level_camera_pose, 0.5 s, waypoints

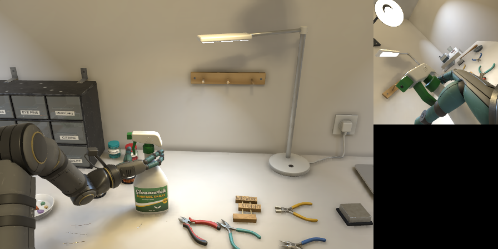R -130 478 873, 23 -6 97, 97 2 -23, 81, tips 13 -11 103, 17 91 104, 3 90 106. Camera 679, -1 41 91, 100 1 0
R468619468523494597597502477081t500500500i500500500m500500500

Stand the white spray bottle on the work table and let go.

R462618444523493597597502477081i500499501
